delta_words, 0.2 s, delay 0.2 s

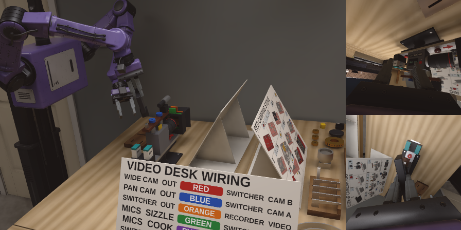R -162 410 1253, 23 97 4, -96 23 -14, 15. L -243 561 1448, 23 67 -70, 95 0 31, 50. Base. Camera 755, -3 37 93, 100 8 0

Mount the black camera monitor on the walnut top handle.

R right 20 down 1 near 8 tipaway 1 cw 28 tipleft 12 close 14 L right 0 B500500500
